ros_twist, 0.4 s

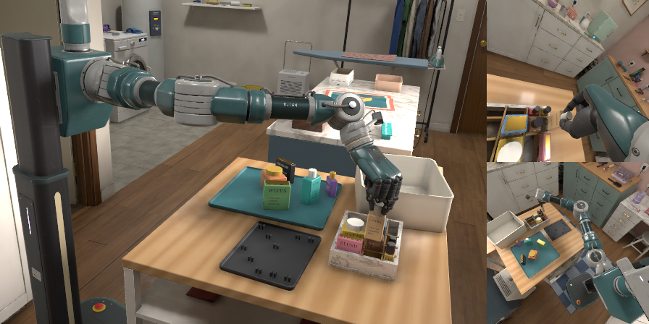R 184 -863 169, -1 -4 -100, -23 -97 4, 4, tips 15 33 124, 16 59 126, 7 45 63, -10 43 56, -22 42 51. Base. Camera -724 -1141 618, 76 54 -37, 59 -80 4

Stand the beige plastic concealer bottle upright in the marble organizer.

twist: {linear: {x: 0.013, y: -0.005, z: -0.024}, angular: {x: -0.04, y: 0.04, z: 0.10}}
gripper: {position: 0.000}
thumb: {thumb_x: 0.000, thumb_y: 0.000, thumb_z: 0.000}
index: {index_x: 0.000, index_y: 0.000, index_z: 0.000}
middle: {middle_x: 0.000, middle_y: 0.000, middle_z: 0.000}
ring: {ring_x: 0.000, ring_y: 0.000, ring_z: 0.000}
little: {little_x: 0.000, little_y: 0.000, little_z: 0.000}
cmd_vel: {linear: {x: 0.000, y: 0.000}, angular: {z: 0.000}}
